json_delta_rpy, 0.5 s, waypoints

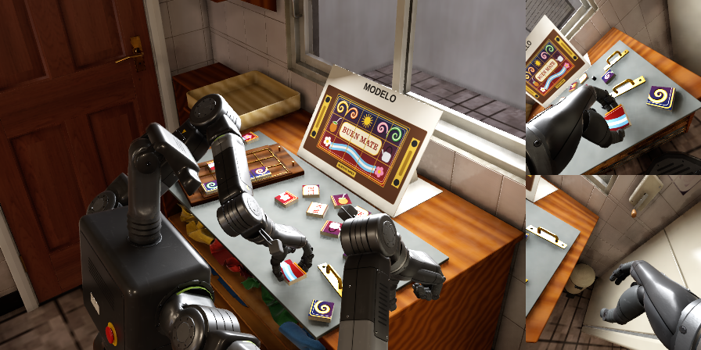R 412 -382 1035, 0 0 -100, 98 -20 0, 58, tips 15 10 125, 24 83 125, 7 83 126, -10 40 66, -22 39 60. L 340 -106 941, 0 -1 -100, -100 4 0, 43, tips 15 -18 124, 24 -77 125, 6 -77 125, -10 -40 61, -21 -40 55. Base. Camera -189 -882 1811, 44 72 -54, 83 -56 -7

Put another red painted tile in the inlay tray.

{"right": {"position": {"x": 0.2, "y": 0.5, "z": 0.0}, "rotation": {"roll": -0.1, "pitch": 0.0, "yaw": 0.0}, "grip": 0.61, "thumb": {"thumb_x": 0.1, "thumb_y": 0.1, "thumb_z": 0.0}, "index": {"index_x": 0.0, "index_y": 0.2, "index_z": 0.0}, "middle": {"middle_x": 0.0, "middle_y": 0.7, "middle_z": 0.0}, "ring": {"ring_x": 0.0, "ring_y": 0.0, "ring_z": -0.1}, "little": {"little_x": 0.2, "little_y": 0.0, "little_z": 0.1}}, "left": {"position": {"x": 33.6, "y": 121.9, "z": 20.0}, "rotation": {"roll": -1.6, "pitch": -1.5, "yaw": 19.0}, "grip": 0.30, "thumb": {"thumb_x": 1.1, "thumb_y": -13.0, "thumb_z": -2.0}, "index": {"index_x": -0.7, "index_y": 7.4, "index_z": -1.0}, "middle": {"middle_x": -0.2, "middle_y": 6.3, "middle_z": -1.2}, "ring": {"ring_x": 0.0, "ring_y": -0.4, "ring_z": -3.4}, "little": {"little_x": -0.3, "little_y": -0.7, "little_z": -2.9}}, "base": {"forward": 0.0, "left": -0.2, "turn_left": 0.0}}
